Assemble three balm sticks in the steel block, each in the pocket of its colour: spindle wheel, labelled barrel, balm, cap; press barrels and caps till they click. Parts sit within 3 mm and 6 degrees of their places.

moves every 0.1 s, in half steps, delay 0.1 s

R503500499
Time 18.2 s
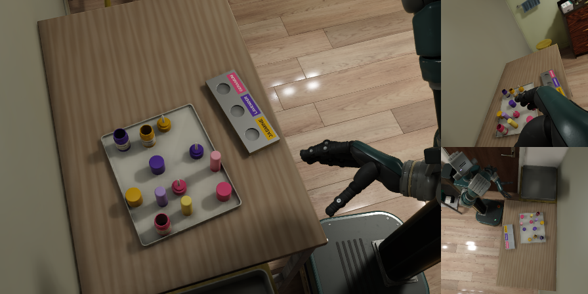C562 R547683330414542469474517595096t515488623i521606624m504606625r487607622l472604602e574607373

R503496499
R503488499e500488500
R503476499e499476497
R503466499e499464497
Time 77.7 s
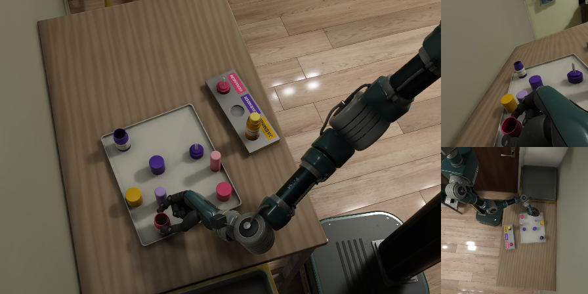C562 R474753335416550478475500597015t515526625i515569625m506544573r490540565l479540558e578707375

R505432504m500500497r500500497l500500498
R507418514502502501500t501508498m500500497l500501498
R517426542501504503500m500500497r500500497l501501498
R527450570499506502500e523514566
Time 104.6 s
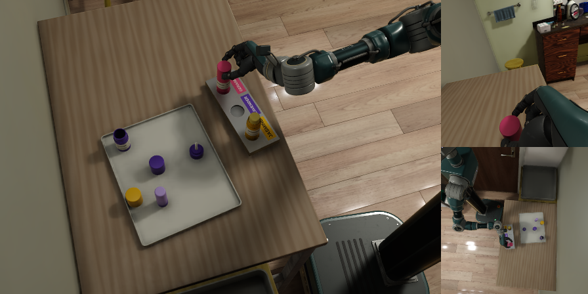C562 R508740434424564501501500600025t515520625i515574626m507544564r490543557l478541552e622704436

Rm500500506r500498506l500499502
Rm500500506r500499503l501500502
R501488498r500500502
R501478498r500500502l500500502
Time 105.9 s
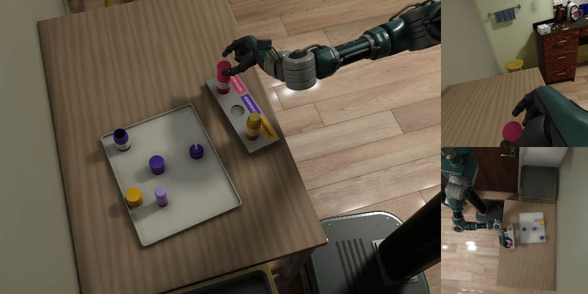C562 R508735434424564501501500600025t515519625i515574626m507544574r490540566l479540559e622703437

Rt500512500i500488500
Rt500504499i500494499
Rt501515495i502483494m500500498r500500498l500500499
Rt500502500i500499500m500500501r501500500l500499501
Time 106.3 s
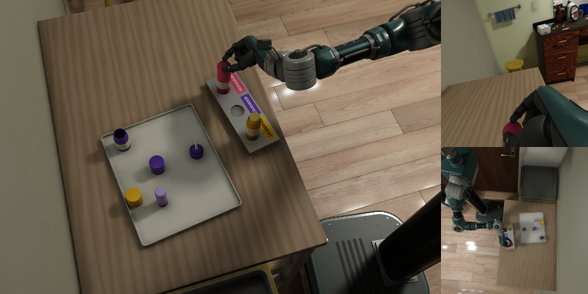C562 R508735434424564501501500600006t515531624i515561625m507544574r490540566l479540559e622703437

Rt501506498i501494498m499500500r500500499l500499500
Rt502514495i503486494m500500498r500501498l500500498
Rt500498501i500502501m500500501r500500501l500501500
Rt500505499i500497499m500500499r500500499l500500499
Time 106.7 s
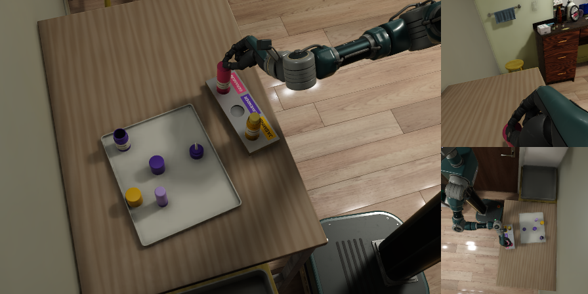C562 R508735434424564501501500600000t516540621i518551622m506544572r490541564l479539558e622703437

R501500498t499493503i498509503m500500502r500500502l500500502
R501504498t499494502i498507502
R503508499
R503512497
R505518498t499498500e501498503
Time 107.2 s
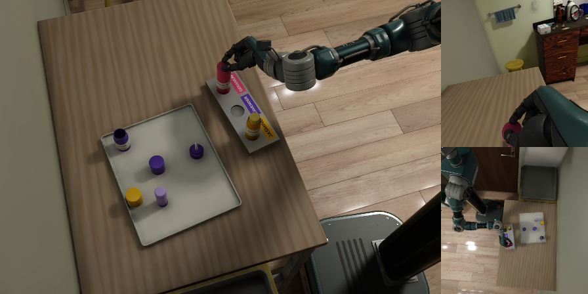C562 R508736434423564501501500600002t516535624i516559625m506544574r490540566l478539560e622703436

R505524498i499502501
R503532497499500497500t497498501
R505540493t497498501i499503501
R505542493t495497501
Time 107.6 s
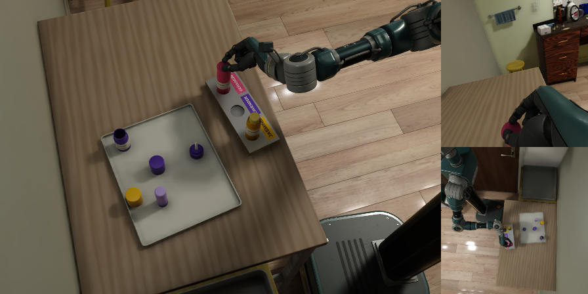C562 R508736434422562502501499600002t518534624i517559625m506544574r490541566l478539560e622703436

R505544493
R502542494t493496500i498504501
R502538494t492496500i497504501
R502528496t491495500i496505501
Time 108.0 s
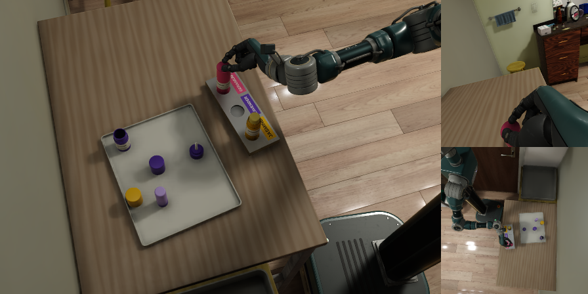C562 R508737434421561502501498600001t519535624i518559625m506544574r490541566l478539560e622703436

R502516496t490495500
R500506496i496505501
R500496496t491495501i496506501e496494509
R502486496t491496501
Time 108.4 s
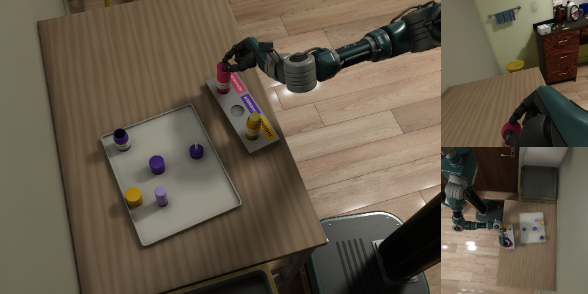C562 R508736434422563501501499600003t516534624i516559625m506544574r490541566l478539560e622703436

R501478498
R501482498t497499500i500498499
Rt504502500i500497499
Rt506503500
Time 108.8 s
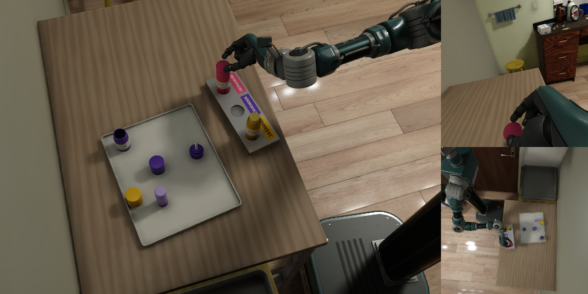C562 R508733434423564501501500600009t508530625i515564626m506544574r490541566l478539560e621702438

R503498499t506503500i500498500
R502498496t504499500i500502500
R499494482501498498500t502492500i500508500
R496490464500494494500t501486500i500514500
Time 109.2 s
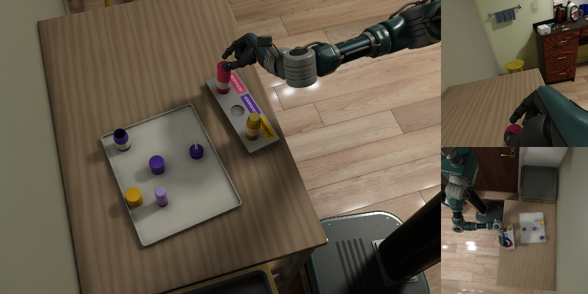C562 R508733434423564501501500600005t515532625i515561625m506544574r490541566l478539560e621702438

R490498440500490489500t500486500i500514500e474508489
R486510419501486487500e463514478
R482516406502484486500e459520468
R481516404502484486500e456522460
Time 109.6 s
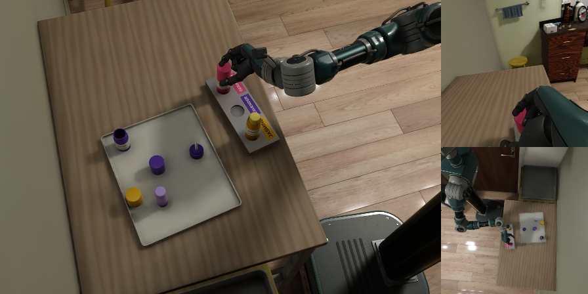C562 R505733422428570496494500600028t515517625i515577625m506544574r490541566l478539560e616705434

R482516402502484484500e456520456
R483516404502484484500e454518453
R484520409502484486500e458514455
R486528419503486488500e464512457
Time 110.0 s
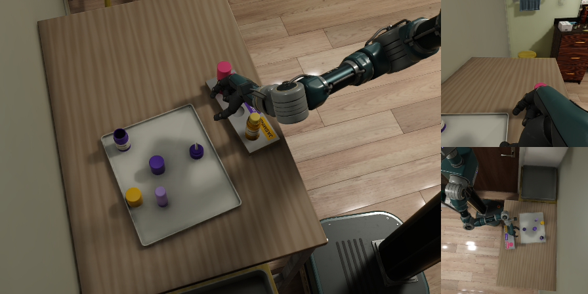C562 R501737400438578489482500598030t515516625i515578625m506544574r490541566l478539560e606709424

R492532447501492492500
R497532475500496496500
R501520492
hold
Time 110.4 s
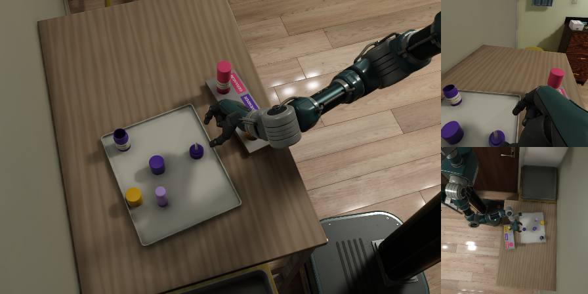C562 R499744388444582486475500597030t515516625i515578625m506544574r490541566l478539560e601712417

hold
hold
R487514495
R473534491
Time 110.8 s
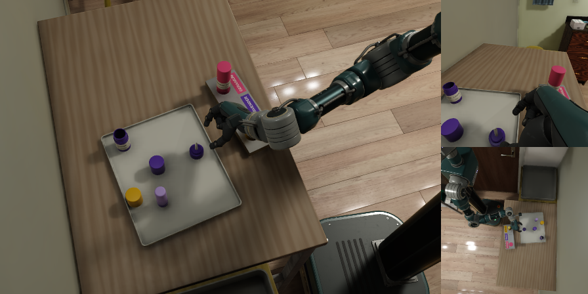C562 R498745388445582486475500597030t515516625i515578625m506544574r490541566l478539560e601712417

R466552488
R466562488e473500476
R480558492
R494544498
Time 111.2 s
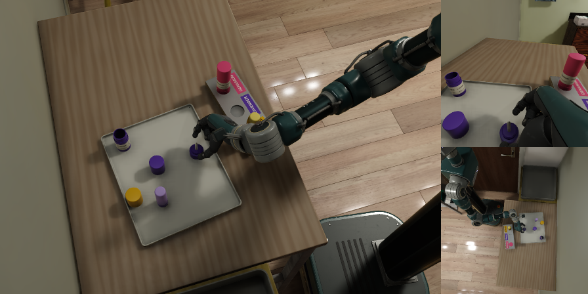C562 R491757386445582486475500597030t515516625i515578625m506544574r490541566l478539560e596712411

R503522499
hold
hold
Rt500507500i500495500
hold
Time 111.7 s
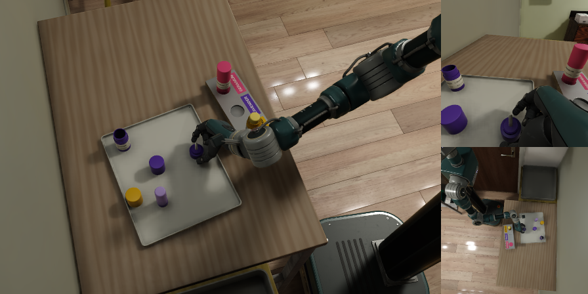C562 R491762386445582486475500597030t515516625i515578625m506544574r490541566l478539560e595713409

Rt500507500i500495500
Rt500506500i500495500
Rt500505500i500495500
Rt500502499i500499500
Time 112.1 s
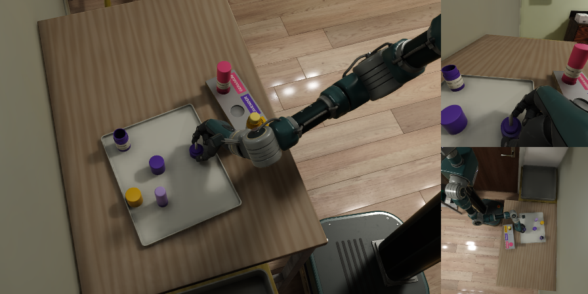C562 R491762386445582486475500597019t515524625i515572626m506544574r490541566l478539560e595713409

Rt500506498i500495499m500500499r500500499l501500499
Rt500508498i500493498m500500497r500500497l501500497
R504488500i501492498
R506468502m500500497r500500497l500500497
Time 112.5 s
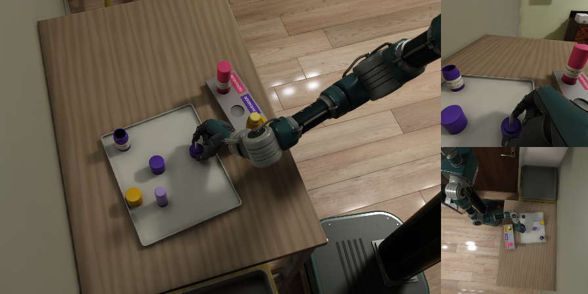C562 R491762386445582486475500597018t515525624i515571625m506544573r490541565l479539559e595712409

R515450515500498500500m500500497r500500497
R531438535502496501500m500500497l500500498e525488554
R549442555502496501500m500500497r500500497l500501498e540482575
R560456570500494500500
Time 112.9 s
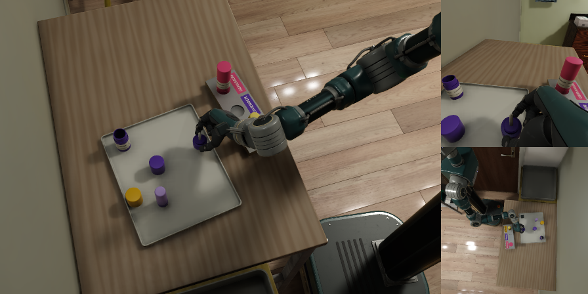C562 R494752389445582485474500597017t515525624i516571625m507544569r490540561l479539556e598711416

R567472578500494500500m500500497r500501498l500501498
R569482578500494500500
R563502572500494500500e566454577
R556526564500494500500t501508499m500501499r499501499l500501499
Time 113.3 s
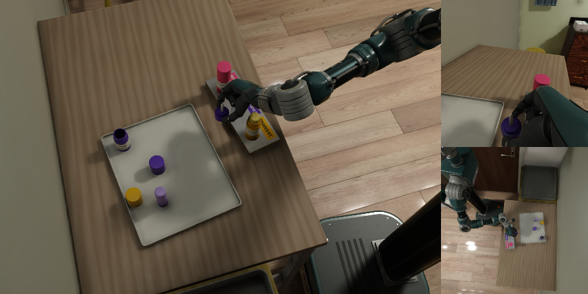C562 R508745406445582483470500595018t515525624i516571625m507544566r491541559l478541553e613705434

R539542546500496500500
R521544522
R507534505
R503516499
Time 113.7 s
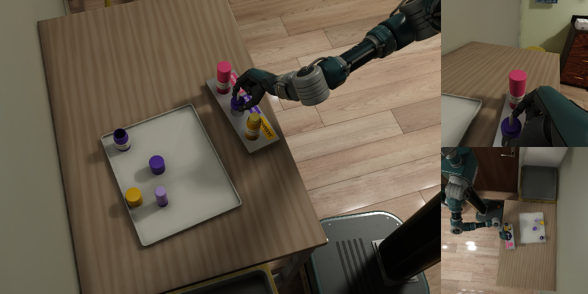C562 R516753417446582481467500594018t515525625i516571625m507545565r490542558l478542552e622699442

hold
hold
hold
R502502496
R502508494
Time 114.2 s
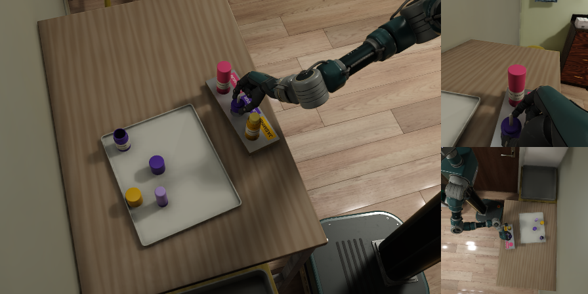C562 R517755417446582481467500594018t515525625i516571625m507545565r490542558l478542552e623700441

R502510494
R502508496
R503508499
R503506499
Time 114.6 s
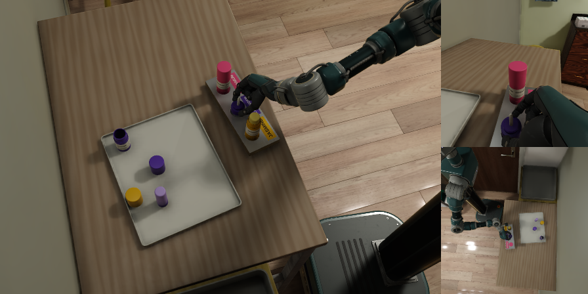C562 R517757416446582481467500594018t515525625i516571625m507545565r490542558l478542552e623701440

R503506499e496496505
R501506498
R500506500
hold
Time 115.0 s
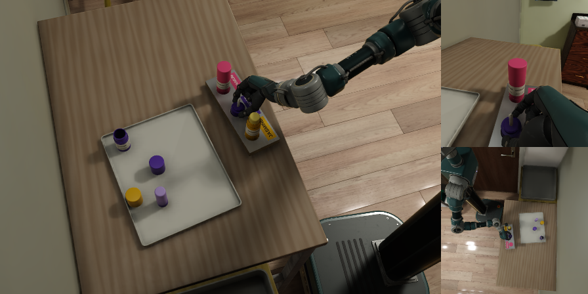C562 R517759416446582481467500594018t515525625i516571625m507545565r490542558l478542552e622700440

R503502499
hold
hold
R502498496
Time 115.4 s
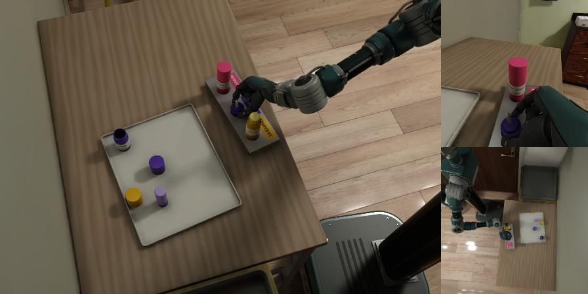C562 R517759416446582481467500594018t516525625i516571625m507545565r490542558l478542552e622701440

R500498496
hold
R499498497
R499500497
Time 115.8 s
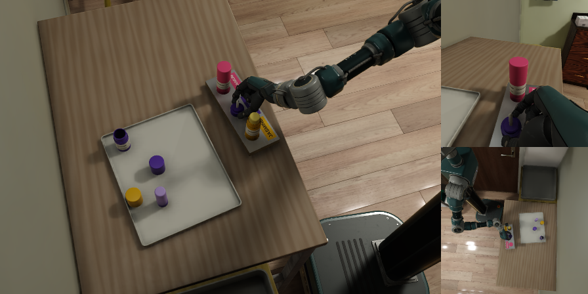C562 R516759416446582481467500594018t515525625i516571625m507545565r490542558l478542552e622701439

R501502498
hold
hold
hold
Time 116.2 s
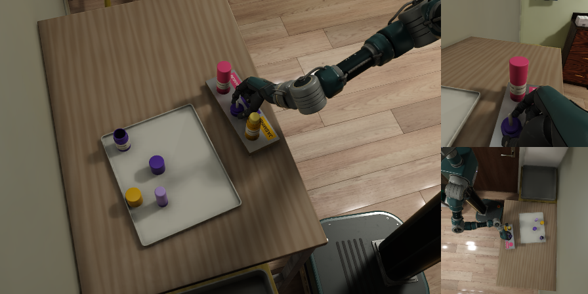C562 R516759416446582481467500594018t515525625i516571625m507545565r490542558l478542552e622701439

Rt501504499i500497499
Rt501500500i500499500
Rt500499500i500501500
Rt499498500i500501500
Rt499498500i500502500
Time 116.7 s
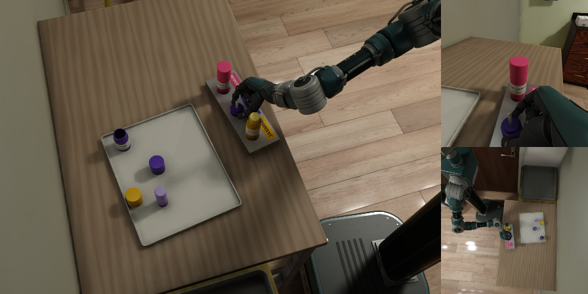C562 R516760416446582481467500594020t515524625i515572625m507545565r490542558l478542552e622701439

Rt500497500i500503500
Rt500493500i500506500m500499504r500500502l500499502
Ri500504500m500500506l501498505
Ri500501500m500499507r501497504
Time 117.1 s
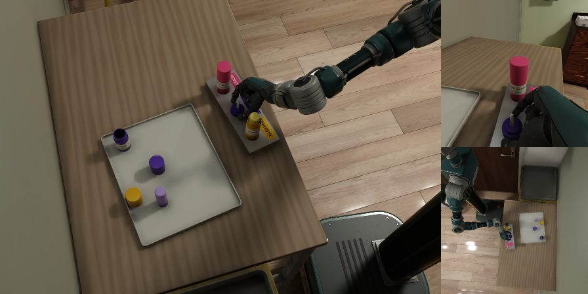C562 R516759416446582481467500594025t515520625i515576625m507544566r490542558l478541553e622701439

Rm500500505r500498504l500500503
Rl500500502
Rm500500502r500500502l500500502
Rr500500502
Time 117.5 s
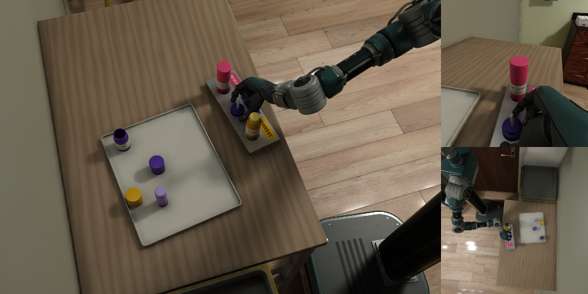C562 R516759416446582481467500594030t515516625i515577625m507544573r490540564l478540558e622701439

Rr500500502
Rl501499501
hold
Rr500501501
R501488498
R501468498
R490450494499500502500
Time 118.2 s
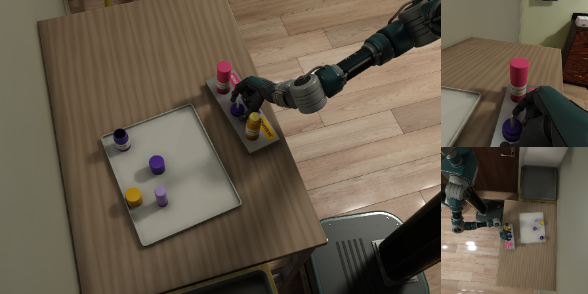C562 R516758416446582481467500594029t515516625i515577625m507544574r490540566l479539560e622701439

R467438486497500507500e476496505
R441446476497502512500e457510489
R418468468496504516500e443526466
R405486463495504517500e437532448
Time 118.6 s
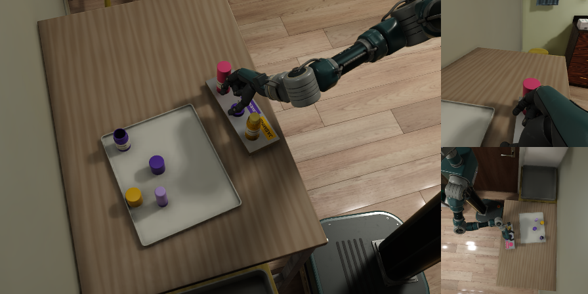C562 R504746411439577480468500595029t515516625i515577625m507544574r490540566l479539560e613703437

R404490460494504519500e435528443
R406490461494504519500e435522443
R405490463494504519500e434516440
R405492463494504519500e430510439
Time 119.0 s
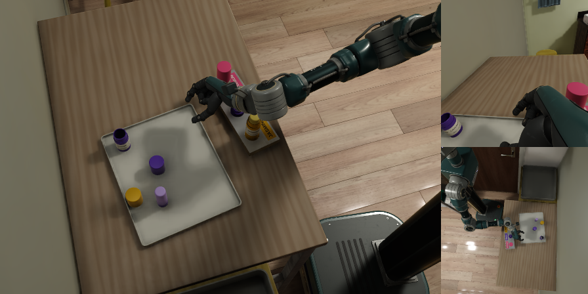C562 R484744404430568479471500596029t515516625i515577625m507544574r490540566l479539560e602707427

R406492461494504519500e429504436
R408490462494504519500e429498436
R409490463494504519500e427490435
R424492469496502516500
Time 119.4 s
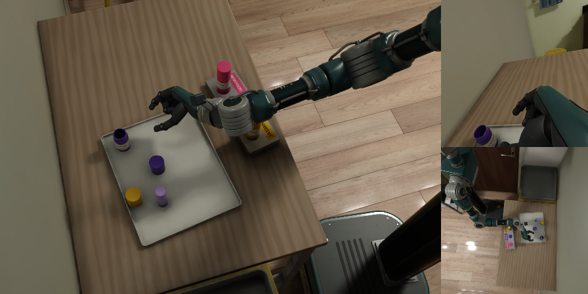C562 R463742396421557478474500596029t515516625i515577625m507544574r490540566l479539560e587708413

R445494477497502512500
R469498487
R490498494498500504500
R501498498499500502500
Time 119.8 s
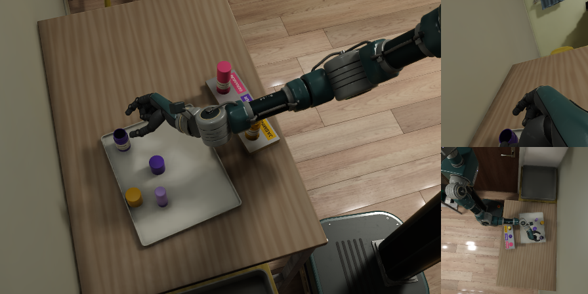C562 R451741392417551478475500597029t515516625i515577625m507544574r490540566l479539560e576706404

hold
hold
R491508496t501503499i500499500
R478520495t501507499i500495500m500500498r500500498l500500498
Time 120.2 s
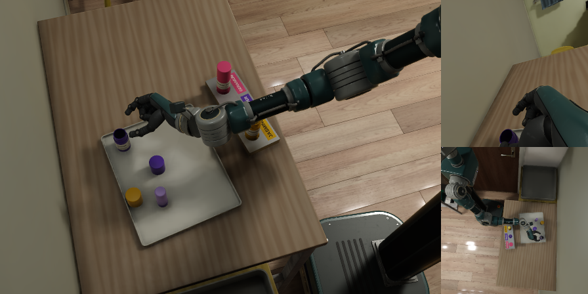C562 R451741392416550478475500597029t515516625i515577625m507544574r490540566l479539560e576706403

R469532491t500502500i500499500m499500500r500500499l500500499
R468540489t500505500i500495500m500500499r500500499
R480538492t500498500i500501500m500500501r500500501l500500501
R494530498
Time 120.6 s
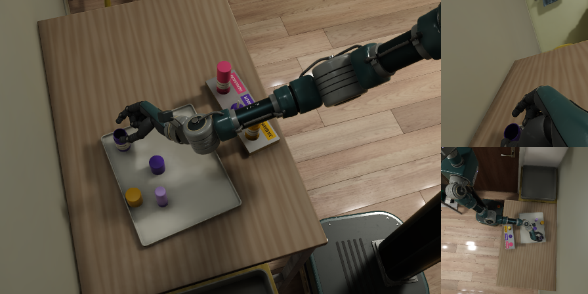C562 R444749390416550478474500597022t515521624i515573625m506543573r490540565l479539559e568702397

R504516500
R504502500
hold
R503498499
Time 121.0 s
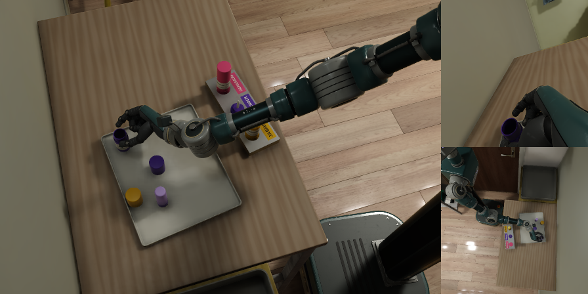C562 R444753390416550478474500597026t515519624i515575625m506544574r490540566l479539560e566700394

Rt500502500i500498500
Rt500505500i500496500
hold
Rt500504500i500496500
Rt500503500i500496500
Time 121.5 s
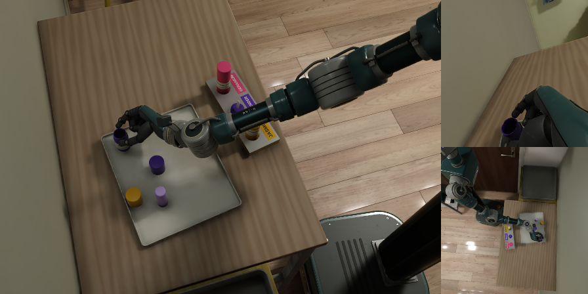C562 R444753390416550478474500597020t515523624i515572625m506544574r490540566l479539560e566700394

Rt500503500i500496500
Rt500503500i500496500
Rt500501500i500498500
Rt500505499i500494499m500500498r500500498l500501498
Rt500506498m500500497r500500497l501500497
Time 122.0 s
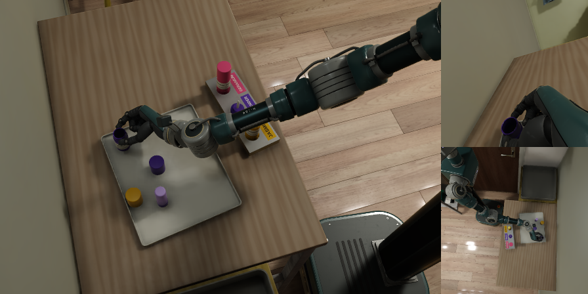C562 R444753390416550478475500597016t515525624i515569626m506543573r490540565l478539559e566700394

R503494499t500508498i501492498m500500497r500500497l501500497
R505478498m500500497r500500497l501501498
R511460500m500500497r500500497l500500498
R534444507500502500500t501507499m500500497r500500497l500500498
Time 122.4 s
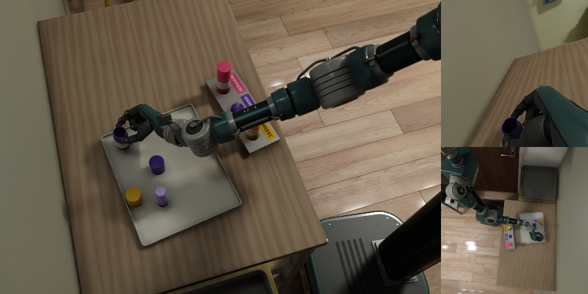C562 R444750390416550478475500597015t515525624i515568625m506544570r490540562l479540556e567701395

R558438517m500500497r500500497l500500498e559530557
R578448526500502500500e571528564
R592466529500502500500m500500497r500501498l500501498e579526561
R597480532502504501500e583522556
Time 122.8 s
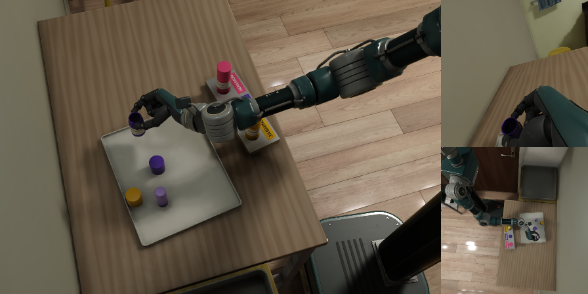C562 R457739395416551479476500597015t515525624i515568625m506544566r490540559l479540554e579707406

R597486532501504503500e584516554
R597486533499504502500m500501499r499502499l500501499e584508552
R598486534e585502550
R598486534500504500500e586496549
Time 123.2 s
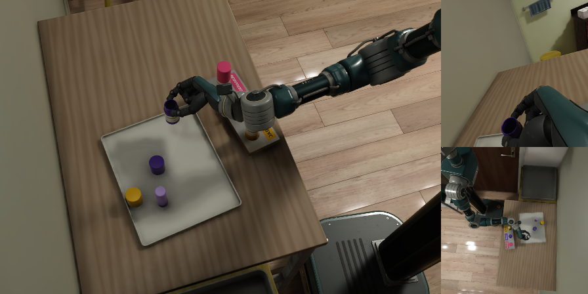C562 R478735403416550482479500598016t515525624i515568625m506544564r490542557l478541552e598711418

R598488534e584490548
R597486533501504503500e585482546
R597488533e585476541
R593488532500504500500e584472539
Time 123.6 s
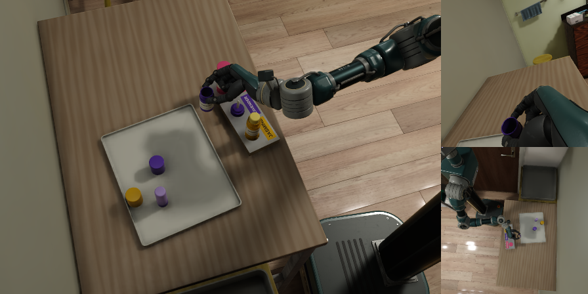C562 R502732411415550484481499598016t515525624i515568625m506545564r490543557l478541552e622707430

R585490529500504500500e577472534
R565500520e558478522
R540510512e537486511
R517508505e516492502
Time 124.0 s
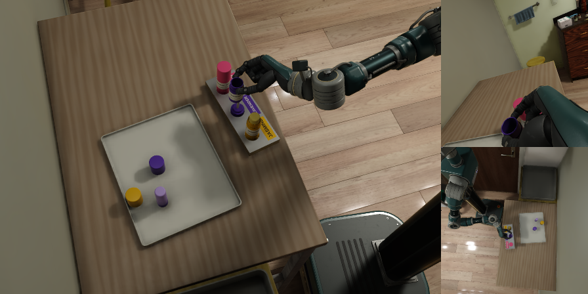C562 R516732416415550486483500599016t515525624i515568625m506545564r490543557l478541552e633703435

R504504500500502500500e504498502
Re498500499
hold
R501500498
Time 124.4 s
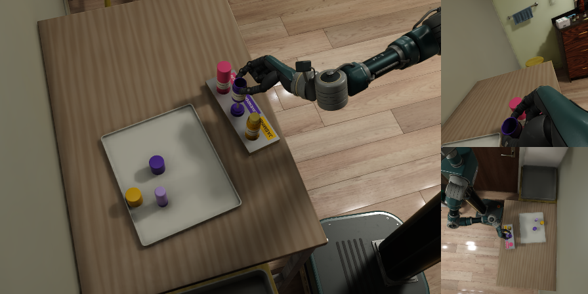C562 R517732417415550486484500599016t515525624i515568625m506545564r490543557l478541552e635702435

R502508496
R502516496
R502522496
R502528496
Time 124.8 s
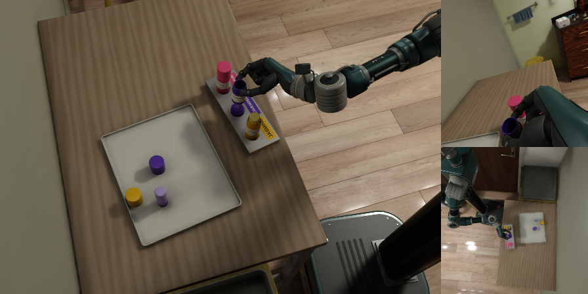C562 R517736416415550486484500599016t515525624i515568625m506545564r490543557l478541552e636703433

R501532498e508512482
R501532498e512516470
R501524498e510512476
R501516498
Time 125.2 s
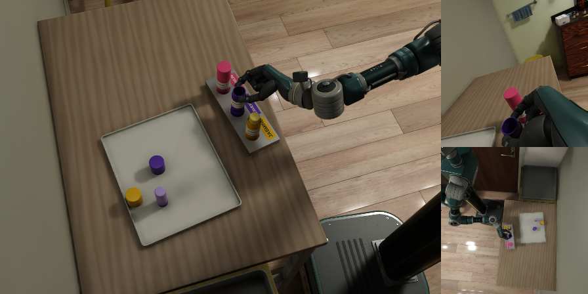C562 R517742416415550486484500599016t515525624i515568625m506545564r490543557l478541552e637705429

R503512499
R503510499
R501508498
R501502498
